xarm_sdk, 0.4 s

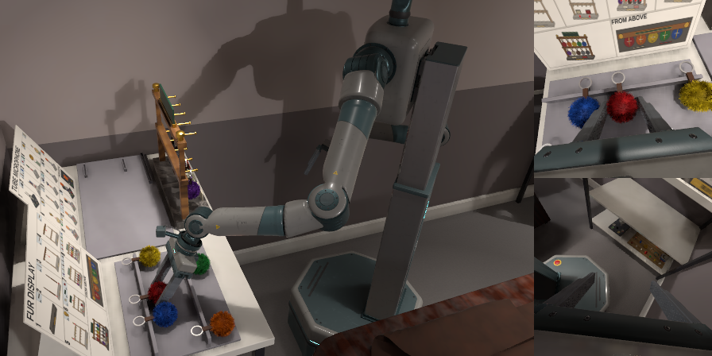R 260 -65 742, 24 54 -80, 96 -22 14, 128. L 413 825 814, 33 36 -87, 73 -68 0, 68. Base. Camera -236 1556 1828, 35 -76 -54, -90 -44 5
right.set_servo_cartesian([260.0, -64.5, 741.5, 170.0, -35.4, 82.9])
right.set_gripper_position(850)
left.set_servo_cartesian([413.2, 825.2, 813.9, -179.8, -29.7, 47.1])
left.set_gripper_position(451)
base.move(0.0, 0.0, 0.0)

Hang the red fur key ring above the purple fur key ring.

right.set_servo_cartesian([259.8, -64.6, 741.5, 170.0, -35.4, 82.9])
left.set_servo_cartesian([413.1, 824.7, 812.6, -179.9, -29.7, 47.1])
left.set_gripper_position(185)
base.move(-0.1, 0.0, 0.0)
